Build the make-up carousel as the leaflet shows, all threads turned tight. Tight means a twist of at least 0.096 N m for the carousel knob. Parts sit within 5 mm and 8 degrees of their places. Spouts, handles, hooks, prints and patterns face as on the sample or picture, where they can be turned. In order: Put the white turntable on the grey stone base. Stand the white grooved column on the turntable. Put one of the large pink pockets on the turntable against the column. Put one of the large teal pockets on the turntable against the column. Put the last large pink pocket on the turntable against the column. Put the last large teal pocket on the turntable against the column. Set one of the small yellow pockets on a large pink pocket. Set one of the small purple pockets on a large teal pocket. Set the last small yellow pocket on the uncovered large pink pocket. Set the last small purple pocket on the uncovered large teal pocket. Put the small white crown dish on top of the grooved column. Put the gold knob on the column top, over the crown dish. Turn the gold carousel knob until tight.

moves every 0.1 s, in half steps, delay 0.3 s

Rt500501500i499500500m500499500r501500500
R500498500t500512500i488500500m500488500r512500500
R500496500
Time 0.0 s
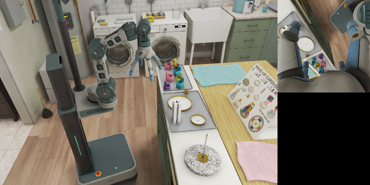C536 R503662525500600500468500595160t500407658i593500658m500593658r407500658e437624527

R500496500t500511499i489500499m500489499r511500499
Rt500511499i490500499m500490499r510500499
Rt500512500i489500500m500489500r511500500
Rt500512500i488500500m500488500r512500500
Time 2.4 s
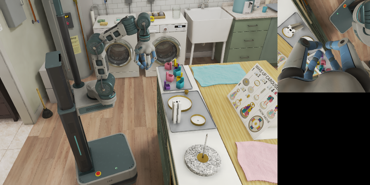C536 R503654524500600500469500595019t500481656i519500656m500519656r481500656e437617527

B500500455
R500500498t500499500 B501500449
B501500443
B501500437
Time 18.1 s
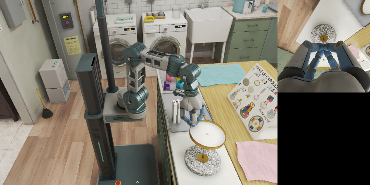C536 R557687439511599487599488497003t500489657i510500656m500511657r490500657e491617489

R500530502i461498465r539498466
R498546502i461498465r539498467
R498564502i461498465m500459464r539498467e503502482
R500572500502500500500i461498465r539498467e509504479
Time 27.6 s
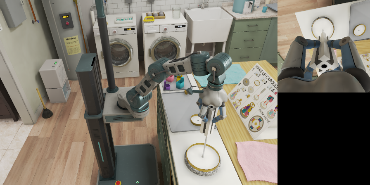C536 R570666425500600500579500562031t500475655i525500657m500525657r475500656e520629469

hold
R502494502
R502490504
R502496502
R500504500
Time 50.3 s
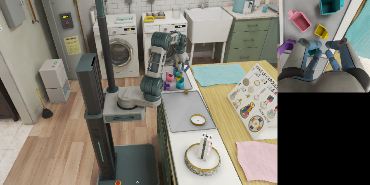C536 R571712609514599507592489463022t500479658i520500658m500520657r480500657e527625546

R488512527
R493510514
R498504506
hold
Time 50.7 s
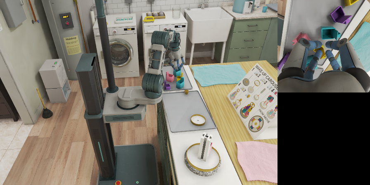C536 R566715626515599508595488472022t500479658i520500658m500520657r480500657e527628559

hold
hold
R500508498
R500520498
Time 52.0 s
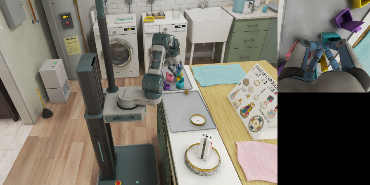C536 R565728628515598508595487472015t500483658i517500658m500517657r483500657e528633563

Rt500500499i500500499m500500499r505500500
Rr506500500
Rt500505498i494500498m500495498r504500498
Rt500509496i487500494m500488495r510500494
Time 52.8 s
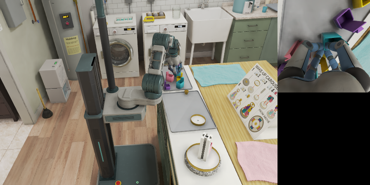C536 R565728628515598508595487472007t500488658i514500658m500513657r490500658e528633563

R501468492
R503456484
R510444463
R516440439500504500500
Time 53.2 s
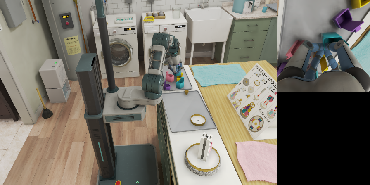C536 R565726628515598508595487472004t500489657i513500658m500512657r491500657e528633563

R517440417500506502500
R518444403500508502500
R519450391500512502500
R515454385498516502500
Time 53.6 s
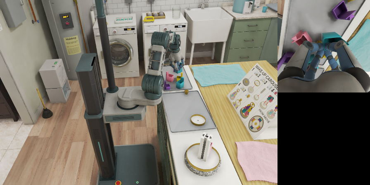C536 R567715620516598508595487471004t500489657i513500658m500512657r491500657e526627554

R514458383498518502500
R512462381498520502500
R512466379498520502500
R508468376498522502500
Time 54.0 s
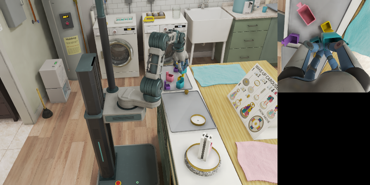C536 R570704597515599507592488463004t500489657i513500658m500512657r491500657e522621535

R506470376498524502500
R504472376498526502500
R502474376498528502500
R500476376500528502500
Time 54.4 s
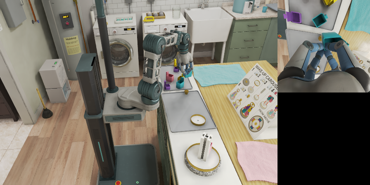C536 R573696571515599505586489450004t500489657i513500658m500512657r491500657e514618517

R496476375498528502500
R494478375498528502500
R494480375498528500500
R492480375498528500500
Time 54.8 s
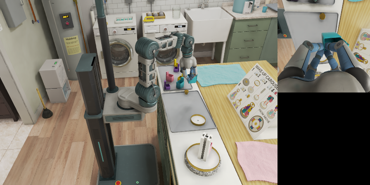C536 R573691544515599502574490433004t500489657i513500658m500512657r491500657e504617503

R490480375498526500500e464500474
R488482375498526500500
R484484373498526500500
R482484377498524500500
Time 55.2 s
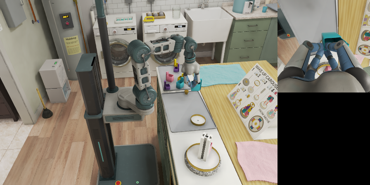C536 R571686517514599498559490420004t500489657i513500658m500512657r491500657e494617497

R480486376498522498500
R478488374498522498500
R476488376498520500500
R474490378498518500500
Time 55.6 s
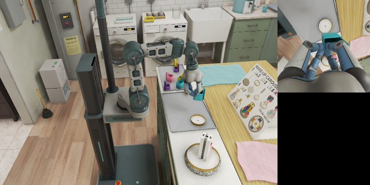C536 R568682490514599495543490410004t500489657i513500658m500512657r491500657e487617493

R470492376498514498500
R468494378498512498500
R467496386498510500500
R469500398498508500500e504506462
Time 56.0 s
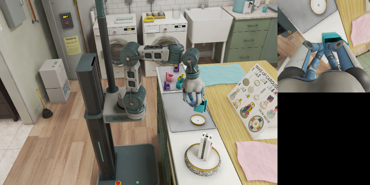C536 R563680463513599493529489405004t500489657i513500658m500512657r491500657e486617491

R475504422
R479508447
R490508469
R495506484
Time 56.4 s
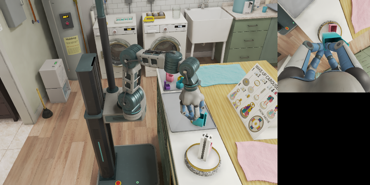C536 R556679438513599491521489403004t500489657i513500658m500512657r491500657e487618484

R497504492
hold
hold
Ri481499489
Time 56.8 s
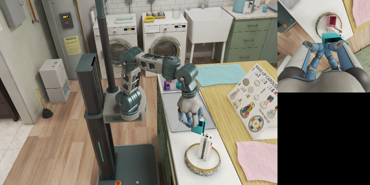C536 R553680430514599491521488403004t500489657i513500658m500512657r491500657e487619480

Ri481499489
R502502500502502500500i481499489
R504506500502504500500i481499489
R502508498i481499489
R500508500i481499489
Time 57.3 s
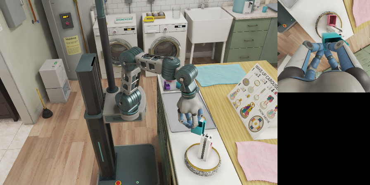C536 R553681429514599491521488403004t500489657i513500658m500512657r491500657e487619480

R500508500i481499489
R500508500i481498489
R500512500i481498489
R500516500i481498489
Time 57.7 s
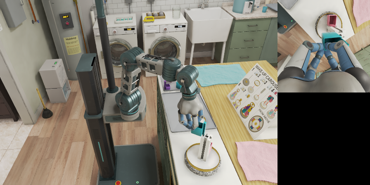C536 R553682429513599492519489402004t500489657i513500657m500512657r491500657e488619480

R500522502500502500500i481498489
R502530504500506500500i481498489
R505540514500522500500i481498489
R510546525500538500500i481498489
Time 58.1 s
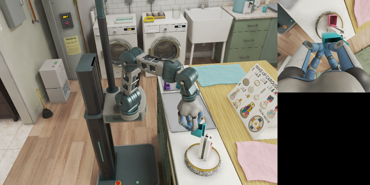C536 R553685429513599491519489402004t500489657i513500658m500512657r491500657e488619480

R516548529500546500500i481498489
R518550529500550500500i481498489
R522550527500550500500i481498489
R524548526500550500500i481498489
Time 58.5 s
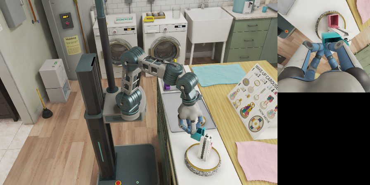C536 R554693432512599490504489401004t500489657i513500657m500512657r491500657e489619481

R527544522500552500500i481498489
R527542520500554500500i481498489
R529542518500554500500i481498489
R533540514500552500500i481498489
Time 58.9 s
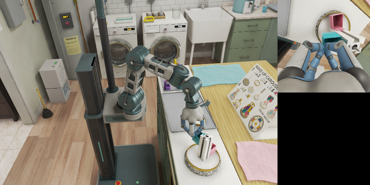C536 R559704438507599486467489406004t500489657i513500657m500512657r491500657e495619482

R533536510498554500500i481498489m499483490e551514493
R536532508498554500500i481498489m499483490
R536530504500554500500i481498489m499483490
R536528500500554498500i481498489m499483490
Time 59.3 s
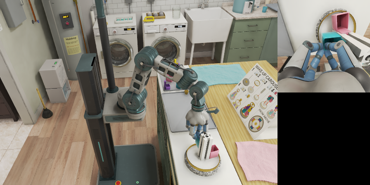C536 R565713441501599485433489426004t500489657i513500657m500512657r491500657e506621482

R530520498500548498500i481498489m499483490
R524512496500540500500i481498489m499483490
R518506495498528500500i481498489m499483490
R512504497498516500500t500509495i486498492m499487493r513500492
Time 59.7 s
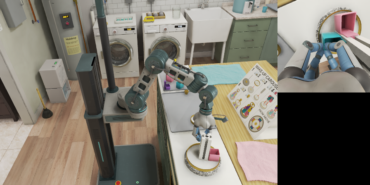C536 R572720442495599486409489459004t500489657i513500657m500512657r491500657e518625481

Rt500503499i495499498m500495498r505500498
R500500500500502500500t500499500i501500500m500501500r499500500
Rt500497500i503500500m500503500r497500500
R500500500t500495499i505500499m500505499r495500499
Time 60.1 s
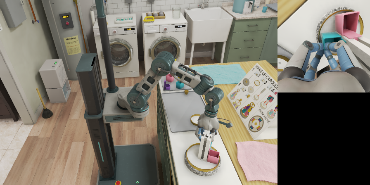C536 R576722442492599487403489480004t500489657i513500658m500512657r491500657e524627480

Rt500492499i508500499m500506499r491500499
Rm500505500r492500500
Rt500497500i502500500
hold
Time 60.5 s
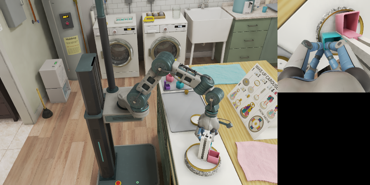C536 R576722442491599487402489481011t500485657i516500658m500515657r488500657e524627480

hold
R500492500
R500484502
R501474508
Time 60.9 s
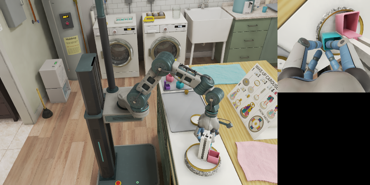C536 R576722441491599487402489481021t500479657i521500657m500520657r480500657e524627480

R503468516t500499500i501500500m500502500r499500500
R510464537500498500500
R512466563502494500500r499500500
R516470589502490502500
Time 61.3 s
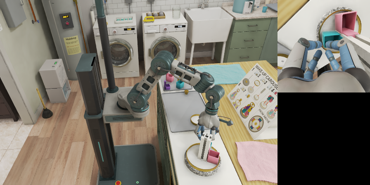C536 R577717443492599487402489481022t500479657i521500657m500520657r480500657e523626481

R515476607504488504500
R512482617506482504500e492490538
R510486619506478504500e488492533
R504490621508474505500
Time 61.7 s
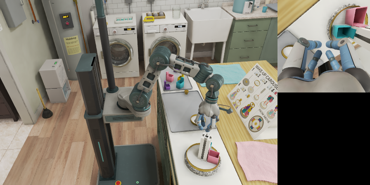C536 R579711458492599487404489476024t500478657i522500657m500522657r479500657e521623488

R504492625510470505500
R498496624510468505500
R496496620512466505500
R492498620512462505500
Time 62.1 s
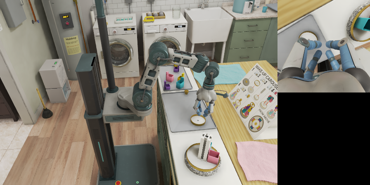C536 R581708484491599490410488459024t500478657i522500657m500522657r479500657e520621496

R490500622512460505500
R488500621514460503500
R486502619514460503500
R482504619514462503500
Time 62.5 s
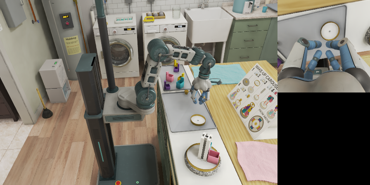C536 R580707510490599494424488436024t500478657i522500657m500522657r479500657e519620503

R480504619514462503500
R476504619512460503500e516506529
R474506619512462501500
R472508618514464501500
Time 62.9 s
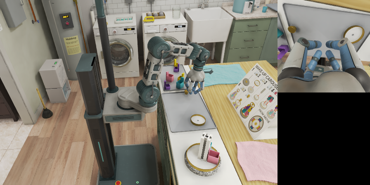C536 R576708536488599500447494416024t500478657i522500657m500522657r479500657e521619510

R470508620514466501500
R466510618512470501500
R462510616510472499500
R460512616508476499500
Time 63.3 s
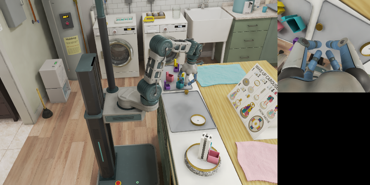C536 R570709562487599505472501404024t500478657i522500657m500522657r479500657e524620518

R459514614508480499500
R459516608506486500500
R460516594504490500500
R467516572504494500500
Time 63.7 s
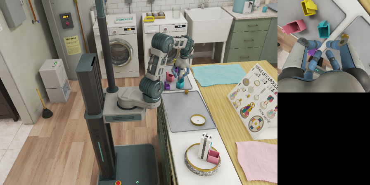C536 R562711588486599508492507401024t500478657i522500657m500522657r479500657e528621530

R477516547
R488512525
R493508512
R498504504
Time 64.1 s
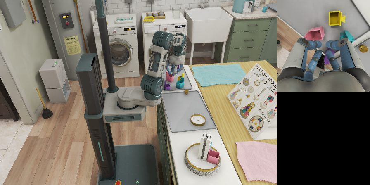C536 R554715606485598509499509400024t500478657i522500657m500522657r479500657e529623543

hold
R500500500
hold
R500500500500498498500i499500500r501500500
R500494500500496498500t500503499i494500498m500495498r506500498
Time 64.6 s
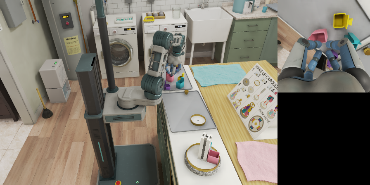C536 R553717609485598510499510400024t500478657i522500657m500522657r479500657e530624546

R500488500500492500500t500499500i499500500m500501500r501500500
R502486500502488500500t500504498i494500497m500494497r506500497
R504488500502486498500t500498501i501500501m500502501r498500501
R504498500502486498500t500503499i495500498m500495498r505500498e502506494
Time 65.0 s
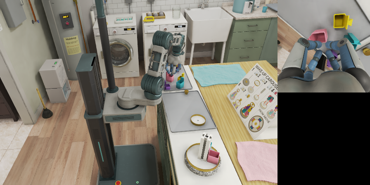C536 R553716609486599510501510400021t500480657i519500657m500520656r481500657e529624545

R502508500502484498500t500506497i490500495m500490496r511500495
R502514500502488498500t500510495i485500492m500485493r515500492
R500514500502492500500t500497502i507500503m500505503r493500503
hold
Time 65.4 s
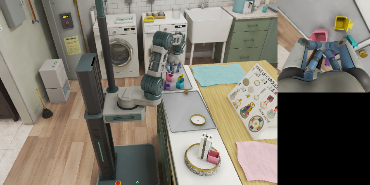C536 R554715609486599510511511401018t500481656i516500656m500517655r484500656e530624545

hold
R500500500
hold
hold
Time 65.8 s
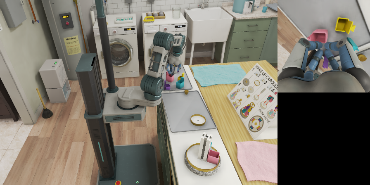C536 R554717609485598510517512402018t500481657i518500656m500518656r482500656e530625545

R500508500
R500518500
R500532500
R500540500
R500538500
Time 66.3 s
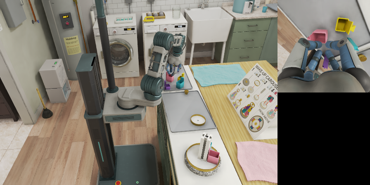C536 R554717609485598510516512402021t500480657i520500657m500520657r480500657e531625545

R500532500t500504500i495500500m500495500r505500500
R500522500
R500512500t500504500i495500500m500495500r505500500
Rt500504500i495500500m500495500r505500500
